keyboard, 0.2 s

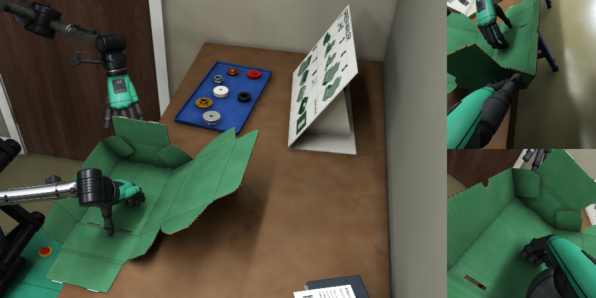R -253 860 795, 1 100 1, 25 -1 97, 83, tips 15 -4 124, 21 94 125, 3 93 124, -12 95 122, -28 96 107. L -298 814 1116, -6 98 16, -32 -17 93, 28, tips 56 -104 75, 27 -141 100, 4 -153 102, -18 -145 98, -40 -123 85. Base. Camera 1656, 0 64 77, 100 0 0

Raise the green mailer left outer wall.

R> x3 L> d15 f3 w12 e5 z2 index 1 0 -1
